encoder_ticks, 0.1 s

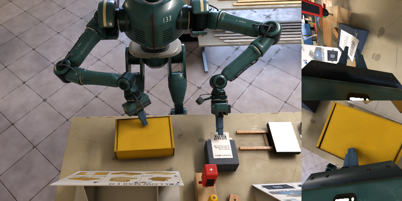R joints 73 35 -76 111 -119 75 37, 491 -49 88, 40 30 -87, 61 -80 0, 0. L joints 104 60 -122 118 -150 52 -3, 551 268 95, 79 1 -62, -62 1 -79, 22. Torso joints 343. Base. Camera 1124 22 1090, -60 -3 -80, 0 100 -4
2882,2444,1183,3306,695,2897,2469,0,3237,2729,658,3391,345,2643,2009,22,343,0,0,2048

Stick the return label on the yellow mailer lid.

2882,2443,1183,3304,695,2897,2467,0,3240,2724,660,3382,352,2638,2002,21,343,0,0,2048
